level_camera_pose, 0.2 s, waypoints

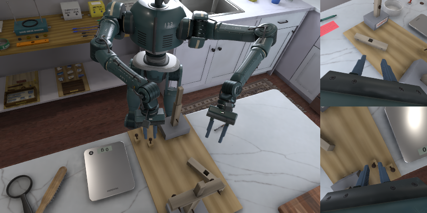R 6 727 489, 5 98 -21, -99 3 -12, 26. L 265 709 477, -27 71 -65, -86 13 50, 44. Base. Camera 817, 5 75 67, 100 -6 0
R502682372505598479401503488026 L566677369473571435414513550044 B500500500

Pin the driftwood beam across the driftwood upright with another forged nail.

L570678357497572431404518523044
